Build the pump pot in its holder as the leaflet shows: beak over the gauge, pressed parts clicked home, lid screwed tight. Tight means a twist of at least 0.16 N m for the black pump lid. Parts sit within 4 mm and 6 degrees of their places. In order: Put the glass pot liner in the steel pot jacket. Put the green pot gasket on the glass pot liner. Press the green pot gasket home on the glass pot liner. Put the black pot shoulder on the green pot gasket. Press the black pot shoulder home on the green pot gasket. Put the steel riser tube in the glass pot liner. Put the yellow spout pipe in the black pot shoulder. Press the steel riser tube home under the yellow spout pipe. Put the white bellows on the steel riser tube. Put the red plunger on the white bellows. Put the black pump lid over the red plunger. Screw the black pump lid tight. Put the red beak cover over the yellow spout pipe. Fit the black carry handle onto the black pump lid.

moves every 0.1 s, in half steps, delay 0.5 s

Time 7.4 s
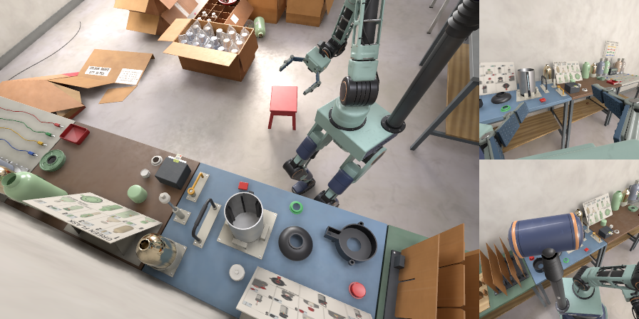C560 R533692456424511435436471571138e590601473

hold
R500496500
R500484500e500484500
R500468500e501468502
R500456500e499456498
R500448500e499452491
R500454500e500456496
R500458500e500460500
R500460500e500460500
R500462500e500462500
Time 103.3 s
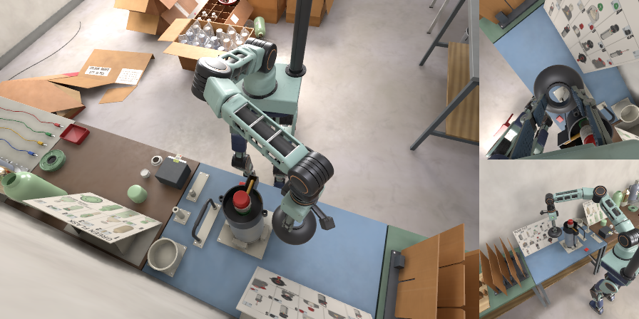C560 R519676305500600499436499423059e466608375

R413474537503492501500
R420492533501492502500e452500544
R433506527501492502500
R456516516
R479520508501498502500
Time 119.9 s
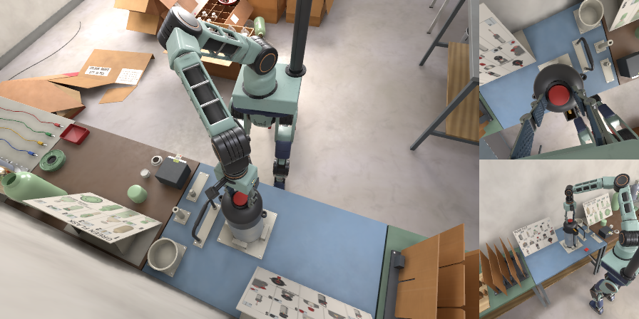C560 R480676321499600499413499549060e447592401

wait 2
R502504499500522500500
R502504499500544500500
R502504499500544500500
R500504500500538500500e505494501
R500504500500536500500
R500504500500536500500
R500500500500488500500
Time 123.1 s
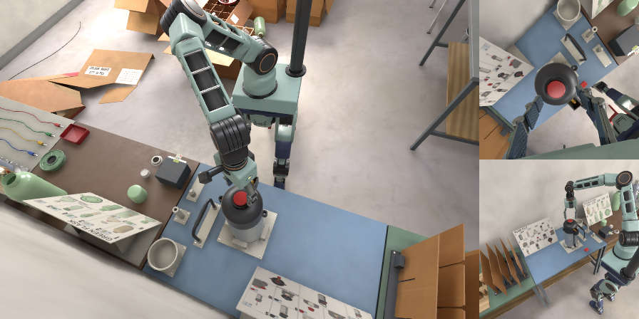C560 R480668324498600499430499572080e451586406

R496528541497464499495
R497532539496464498500
R496534537496464498496
R495536535496464498500
R494540534496464498496
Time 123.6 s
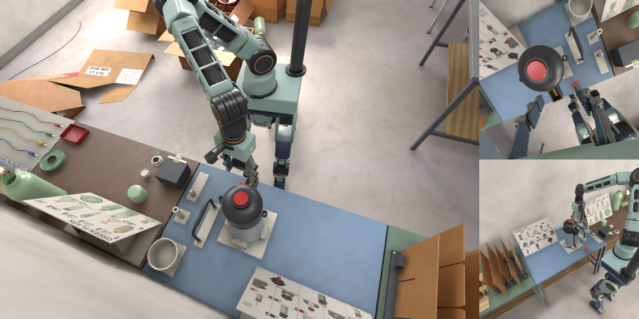C560 R480672341501600494413503548073e444582423

R492542530496464498500
R493544527496462498496
R493544525495464499500
R492546523495464499496
R491546521495464499500e467546515
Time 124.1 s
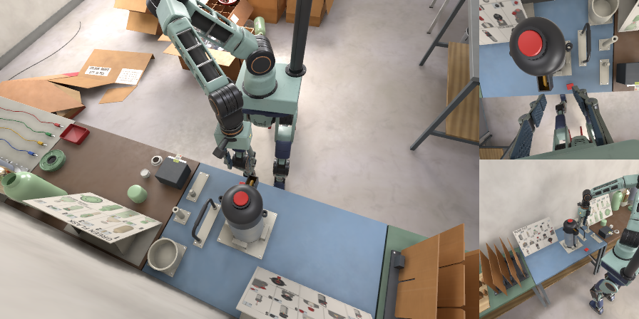C560 R479681352504600491401505515064e435587432

R489546518497464499500e468546512
R491548517497464499500e470546508
R493548516495464499500
R492548514495464499500
R491548512495464499500
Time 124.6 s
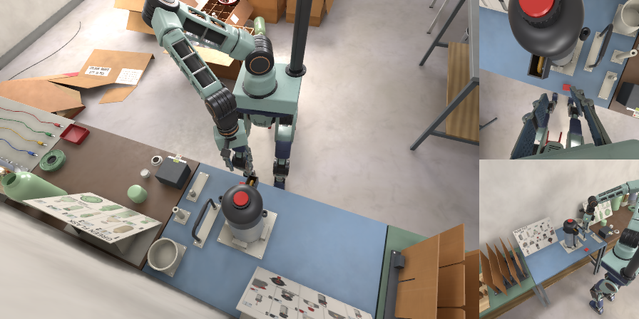C560 R477693359510599489402507480051e426597437

R491550512495464499500
R491550512496464500500
R492548509496464500500
R495550507495464499500
R495550507495464499500e484550500
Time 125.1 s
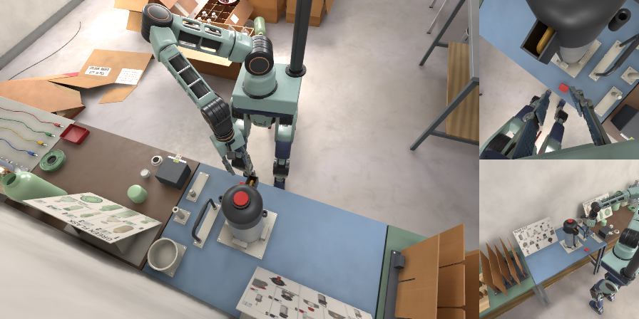C560 R475706363515598489415507447051e418610440

R495550507495464499500e486550499
R497550506495464499500e489546497
R499550505496464500500
R499544503496468500500
R501538502497472499500
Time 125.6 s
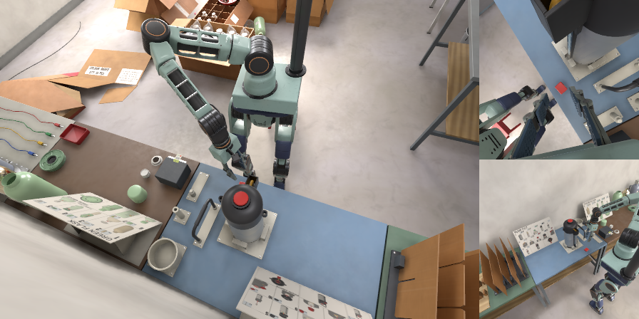C560 R473720366520597490439505421051e413622441

R501528502497482499500
R503518501497488499500
R501508502
R500502500500498500500
hold
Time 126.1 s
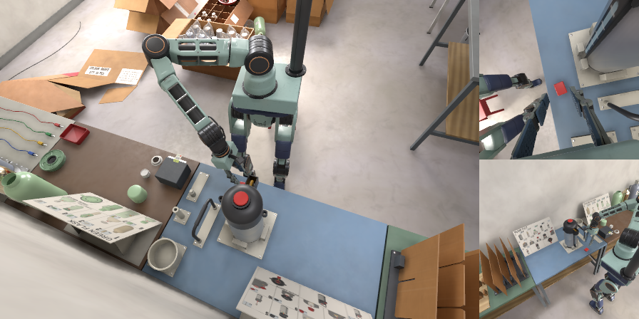C560 R472733367524597493470501405051e410634440

hold
R502512499
R504526500e500520488
R508542498500502500500e497532488
R508554498e499534482
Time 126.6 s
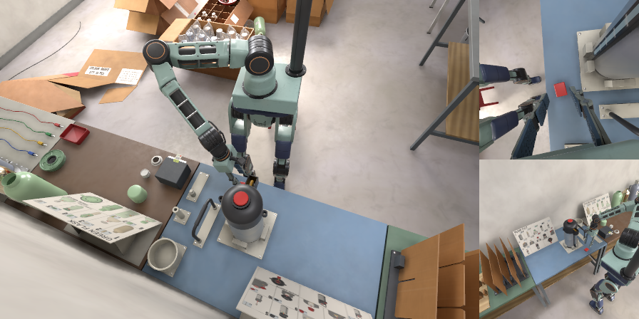C560 R472738367526597495480500402051e409637439

R509554499e501534481
R507546500e501530486
R504534500e501526490
R502524499
R502512499
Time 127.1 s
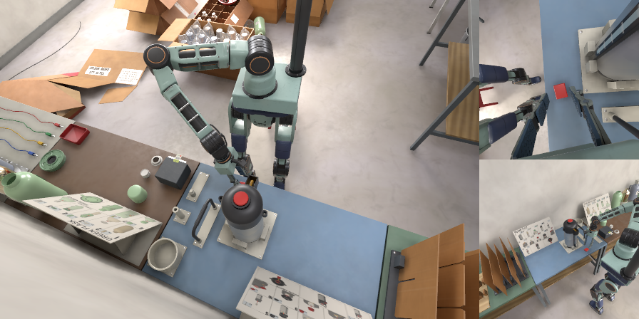C560 R473743367526597495479500402051e409641437

hold
hold
R498498501501500502475
hold
R500500500
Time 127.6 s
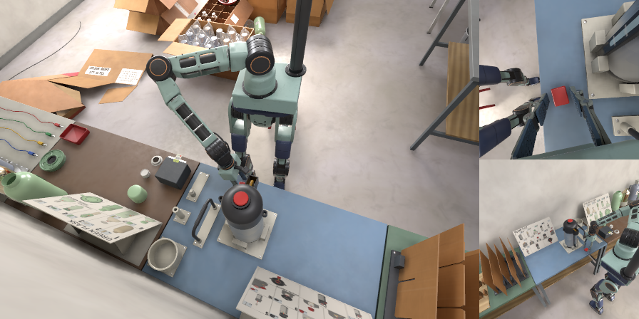C560 R475754367526596495479500402051e409649433

hold
hold
hold
hold
hold
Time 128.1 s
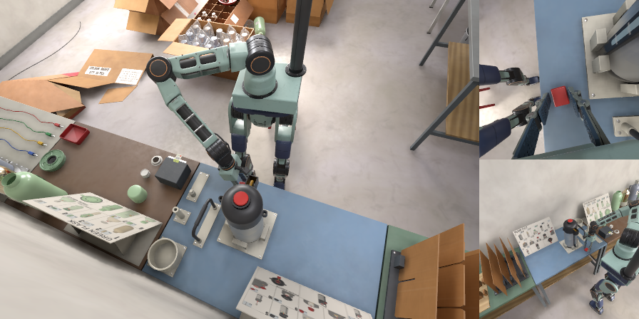C560 R475755367525597495479500402037e409648432

R500488500
R500470500
R500446500500504500500
R501430497499510498500e500460523
R500420496499522498500e500456532
R497418495500532500500e504450530
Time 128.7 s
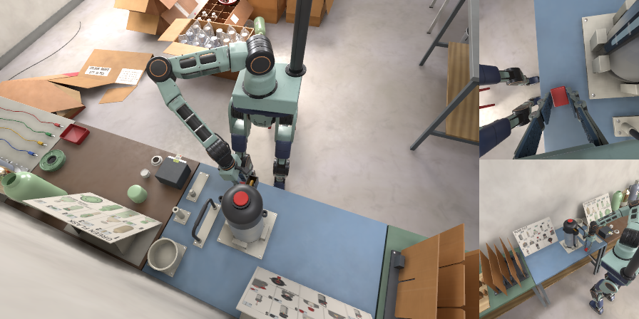C560 R475755367525597495479500402035e409648432

R497426495502534499500e504450528
R497434495502536499500e508456521
R496438493500538500500e507458524
R496440493499536498500
R495440491499536498500
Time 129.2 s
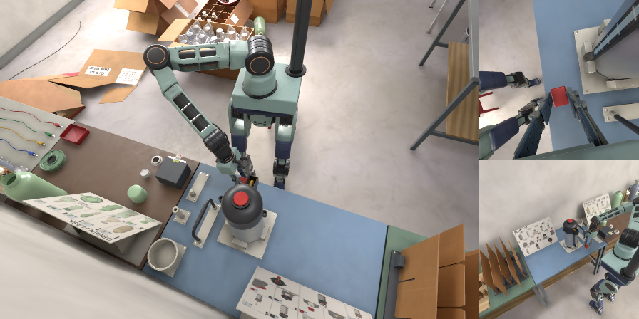C560 R475739366524597492470499405035e409638437

R495440491500536500500
R497440490500536500500
R497438490500536500500e517458513
R497438488500536500500
R498440485499536498500
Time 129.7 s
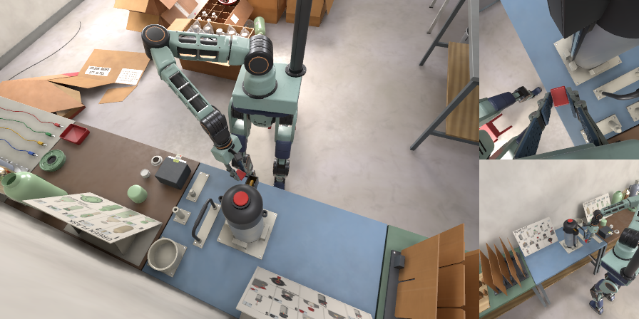C560 R474721365520597484440500420035e412625444

R500442484501536497500
R502442483502536499500
R506442478500536500500
R509444476500536500500e530456487
R513446474500536500500e533456481
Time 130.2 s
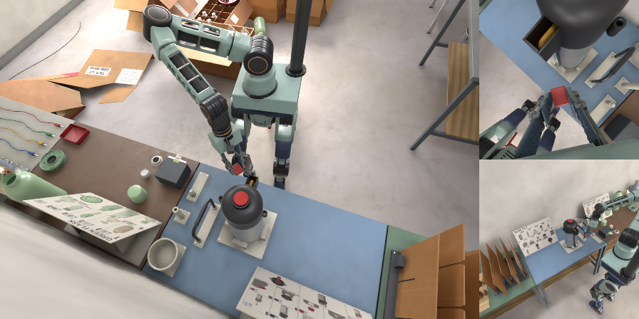C560 R473704363513597478416499445035e416612448

R518450471500536500500e536452474
R525456467500536500500
R528462465500536500500
R533468462498536501500
R537476460498534501500
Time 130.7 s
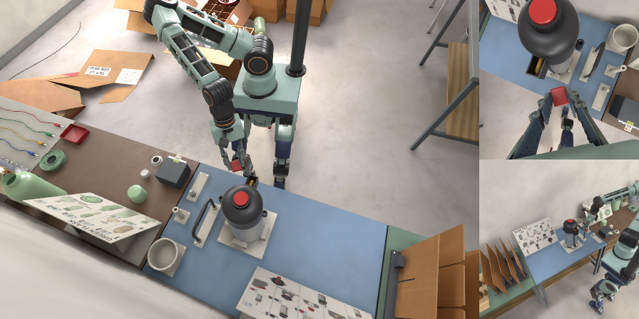C560 R474688358506597475403500477035e424599447

R536490463499530498500
R530502469499526498500
R519510482498520501500
R511512491498514501500
R503508498
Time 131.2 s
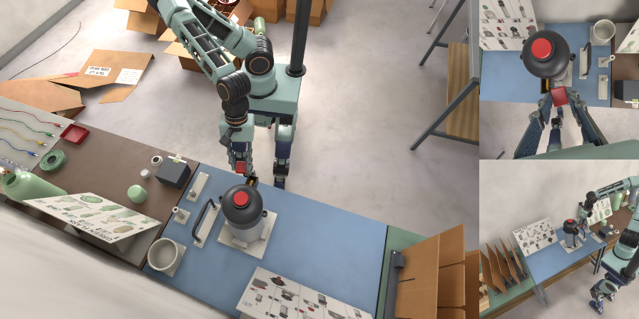C560 R481676349496597474401499512035e437585437

hold
hold
hold
R500508500
R500516500
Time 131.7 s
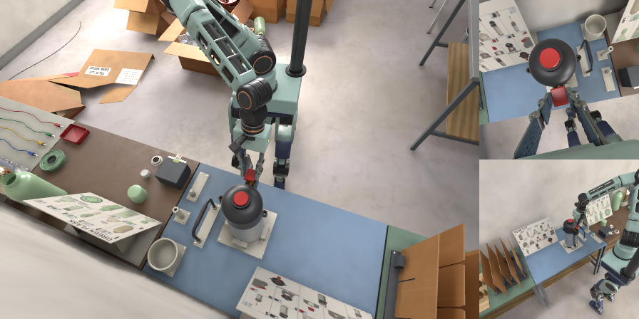C560 R488677342490596475406499534035e447579426

R502518499501502502500
R500516500
R500510500500500500500
hold
hold
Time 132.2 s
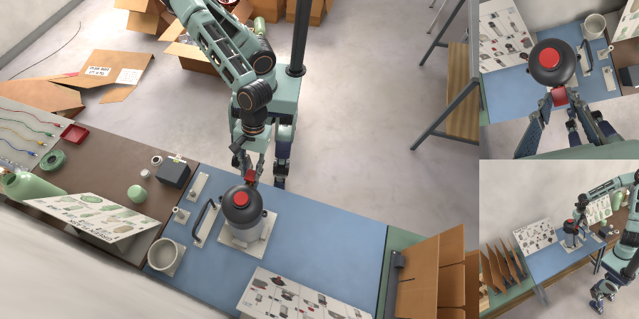C560 R488678342490596475406500535035e447579426

hold
R501508497
R499516498
R499518498
R500516500
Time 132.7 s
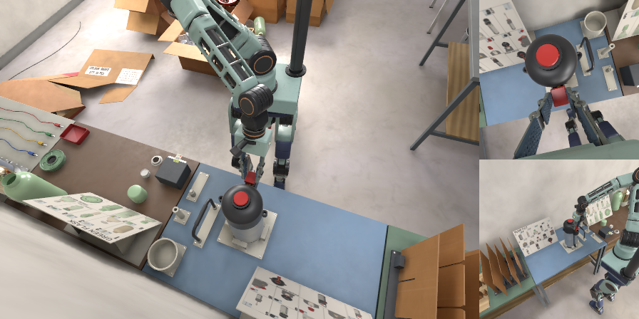C560 R488681342490596476406499535035e448579424

hold
R500502500
hold
hold
R500508500
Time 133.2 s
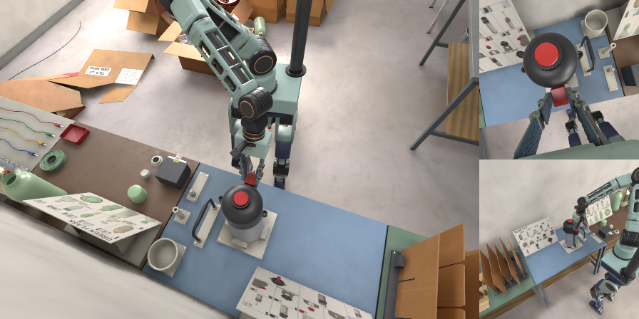C560 R488684341490596476406499535035e448579423

R500514500
R500520500
R500524500
R499524498
hold
hold
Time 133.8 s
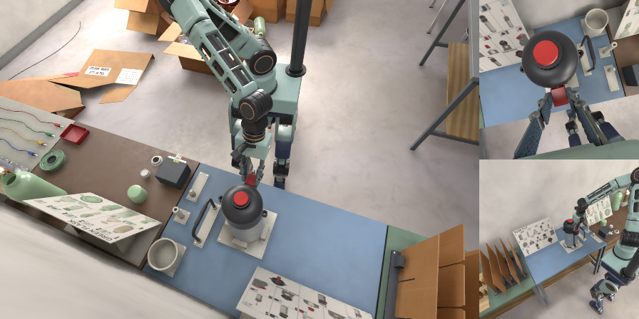C560 R488685341490596475406499535035e448580422

R499518498
R499510498
R499502498
R499496498
hold
R500496500
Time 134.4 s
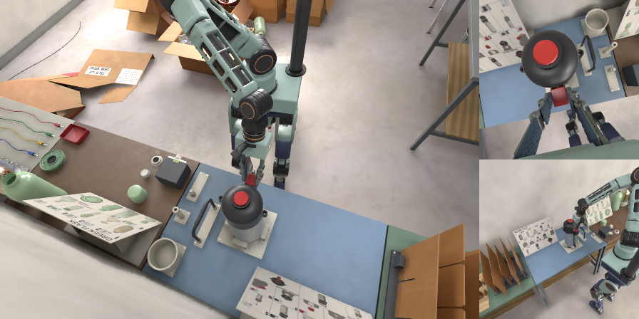C560 R488686342490596475406499535035e448579422

hold
hold
R500498500
R500498500501500502525
hold
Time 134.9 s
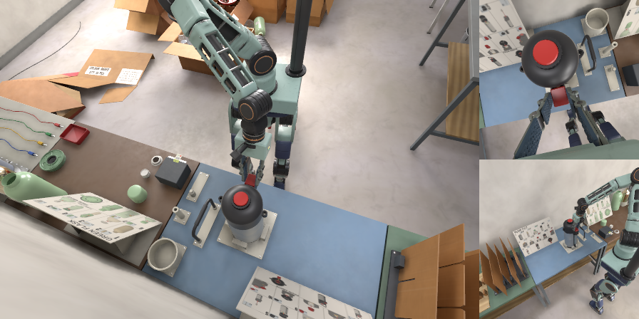C560 R488685341490597476406500535035e448580422

hold
R501502502500500500500
R500502500
hold
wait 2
R501488502
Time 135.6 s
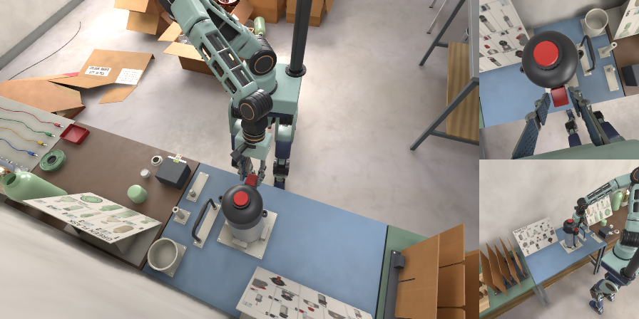C560 R488685341490597476406499535052e448579422

R501474502
R499464503e495496519
R493462504e492498523
R473468506498500501500e487500533
R451478512497500502497
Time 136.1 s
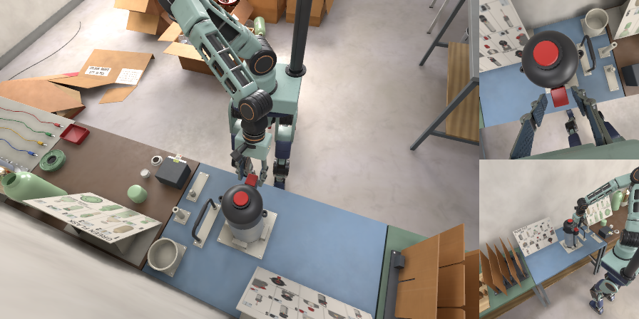C560 R488685341490597476406499535060e448579422

R429492513494500501500
R412506512490502503494
R405520507489502504500
R407530503487502505494
R409542495487502505500e474520531
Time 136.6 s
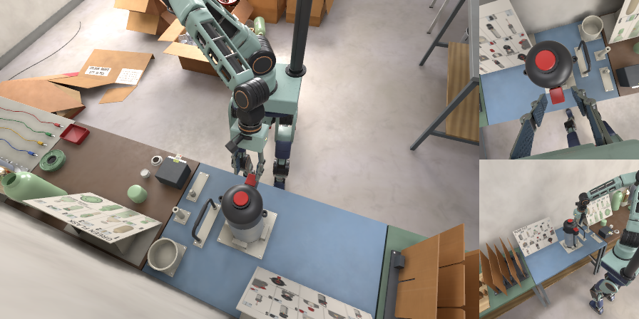C560 R484676343489596475406499535060e447579428

R414552487488502507500e473524513
R426560476488502507500e474522494
R437566467485502506500e474526476
R449574460485500506500e471534461
R462578458488500507497e465548451
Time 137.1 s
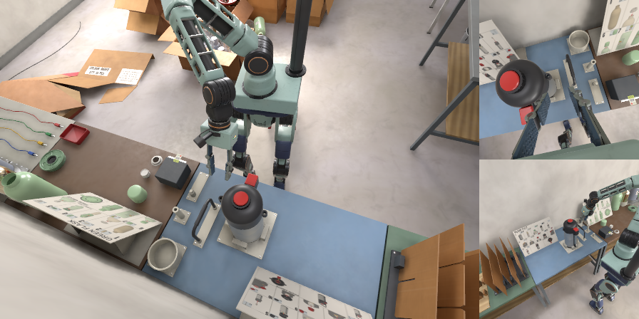C560 R460680344486593465407500536046e439582443

R477572460490502506500
R487564466489502504500
R494544478490502503500
R496530486
R499516494497500502500
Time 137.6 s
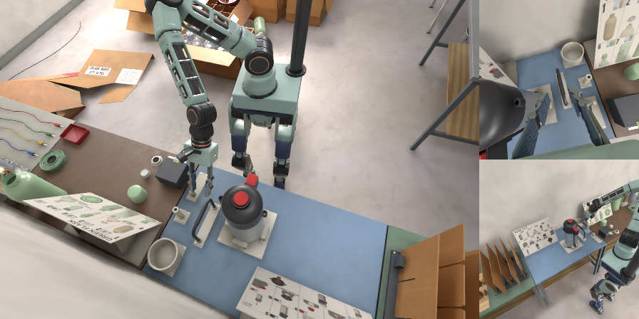C560 R442698336482587455407500537046e431590440

hold
R500500500
hold
hold
hold
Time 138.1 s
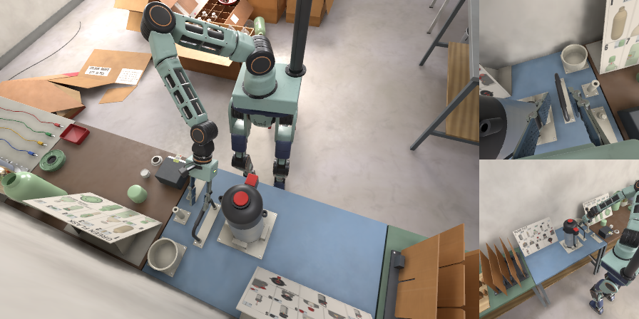C560 R439711329479583449408500538043e423603431

R498510497
R496524493
R494540490
R495550484e480548477
R495550484e481550479
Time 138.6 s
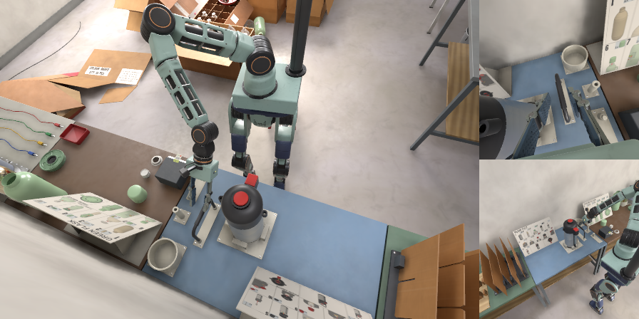C560 R439712329479583448407500538043e423604431

R495542487e487542482
R495532491e492530486
R496520493e496520489
R499512498e497510495
Re499504498
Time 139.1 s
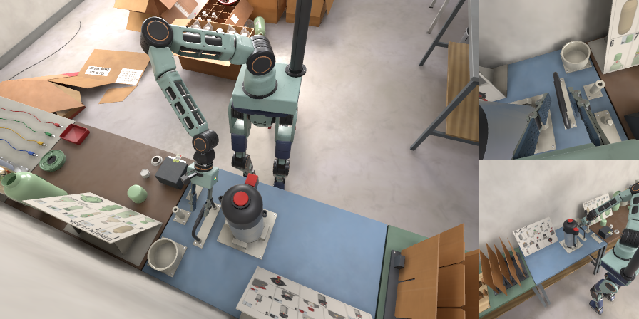C560 R438721326479583448408500538043e419611427

hold
R502498499502500499460
R502500499502500499460
R500500500500500500460
R498500501500500500464
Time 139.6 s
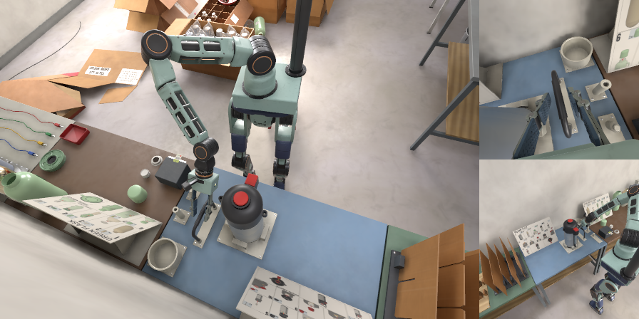C560 R437727324479583448408500538043e417619424

hold
hold
hold
hold
hold
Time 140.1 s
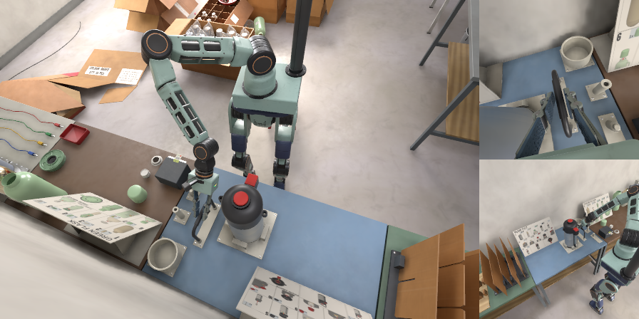C560 R437727324479583448408500538024e417618423

hold
R500484500
R500466500
R503444498500496500500e516456516
R507428496500492500500e523442524
R512416493500482500500e532426528
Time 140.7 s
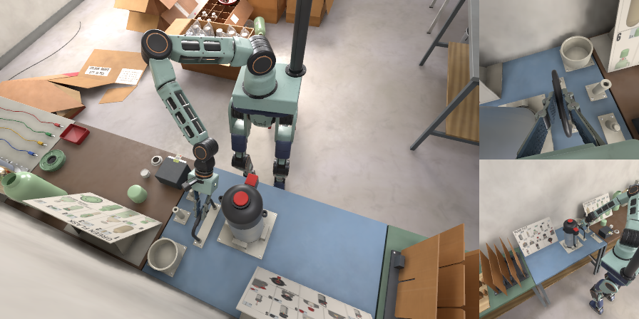C560 R437727324479583449408500538016e417618423

R520414486500470500500e538424529
R523424484500464500500e533442525
R524436481500464500500e519468524
R524442477498462501500
R526448478500462500500
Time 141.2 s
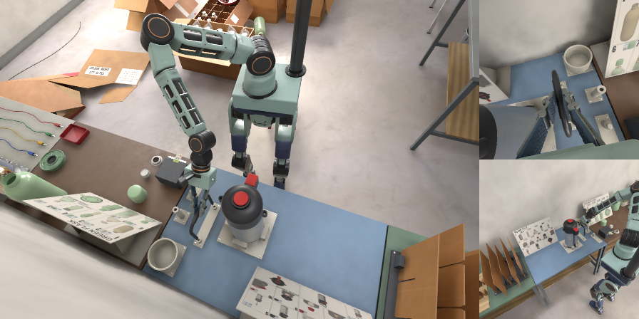C560 R438714324481583448406500534016e421609427

R526448478500464500500
R525448476500462500500
R527448475499462498500
R527450475499462498500
R530450476500462500500
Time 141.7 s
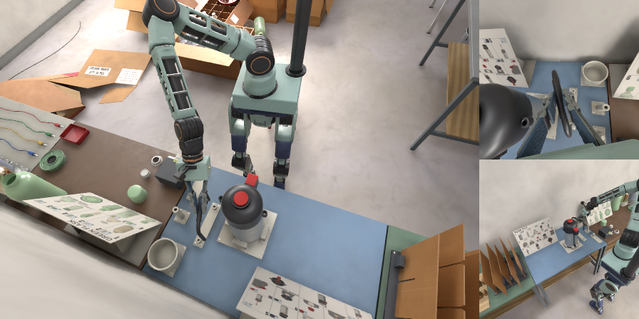C560 R444695319499583444400499501016e427596433

R530448476500462500500
R530450476500462500500
R529450478500464500500
R531448482500464500500
R532448484500462500500
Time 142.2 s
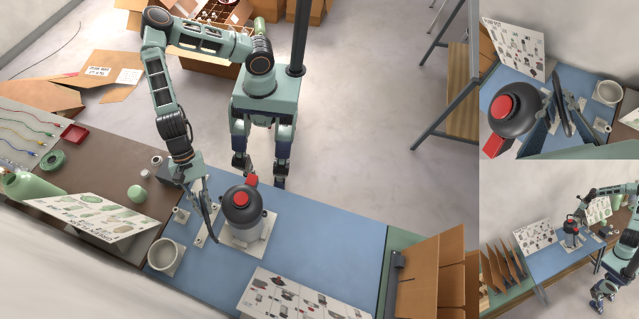C560 R452680313518583448406499466016e420607435

R534448487500462500500
R537448492500464500500
R541450499500464500500
R542458508501464502500
R541470515500466500500
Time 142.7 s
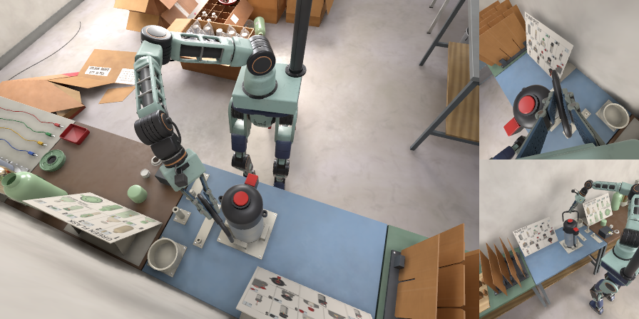C560 R459667308534583457422499438016e418615424

R537484520500472500500
R523500516500480500500
R512510509500486500500
R504510502
R500504500
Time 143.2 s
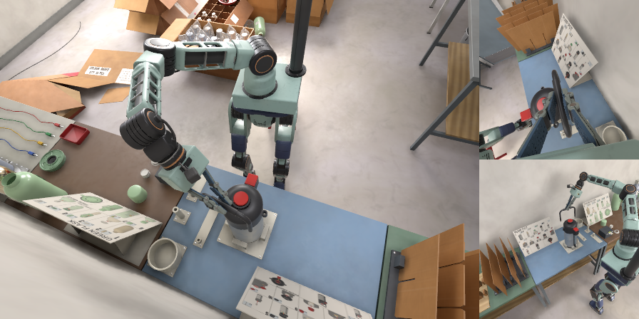C560 R471652307547584473451499413016e423616411

hold
hold
R503500510
R508502521
R514508536
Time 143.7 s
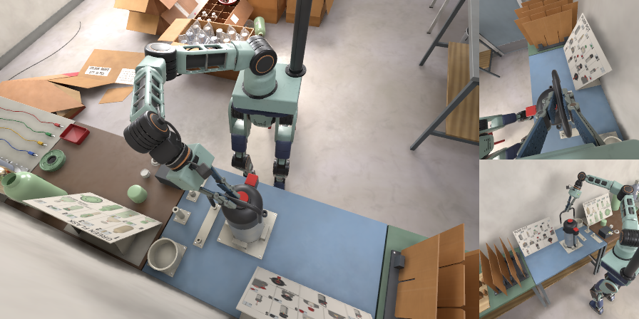C560 R475653310551584480464499407016e424618407

R515516542502498499500
R513526534
R509536523
R504536511
R500530504
R498524501
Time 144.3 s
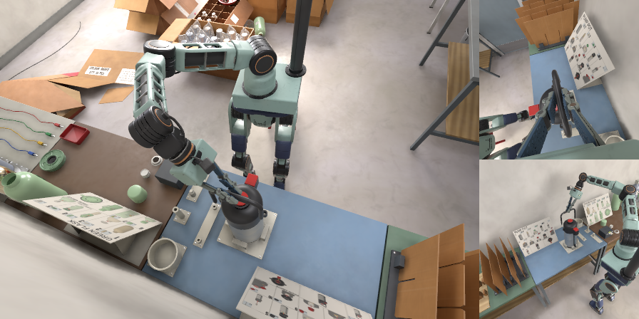C560 R477654315550584479464499407016e422618412

R500520500
hold
hold
hold
R500512500
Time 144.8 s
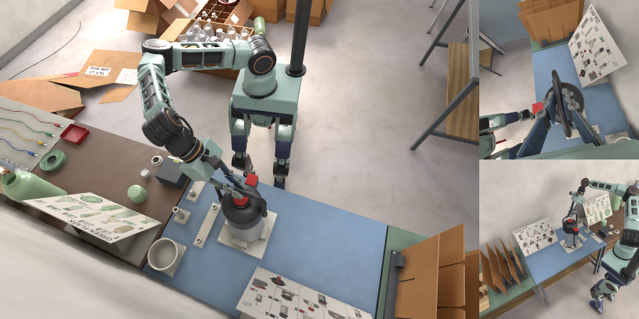C560 R479662320551584480465499406016e419621416

R500518500
R500522500
R499526498
R499526498
R500526500
hold
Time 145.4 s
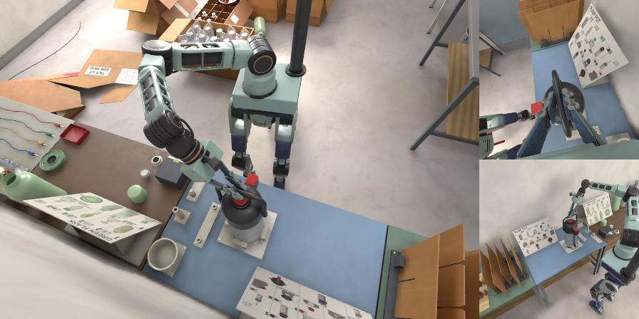C560 R479664320551583480465499406016e418622417

hold
R500518500
R500512500
R500504500
R500498500
R500496500
hold
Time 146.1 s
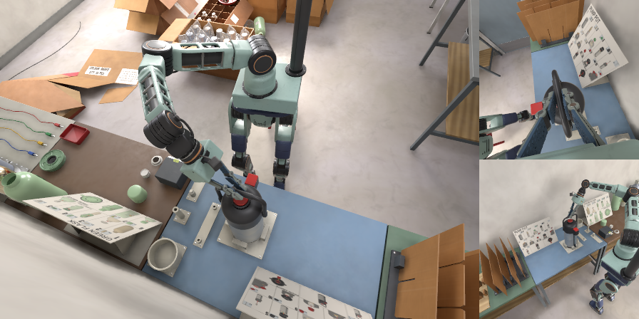C560 R479664320552583479465499406016e418622417

hold
hold
R500498500501500502528
hold
hold
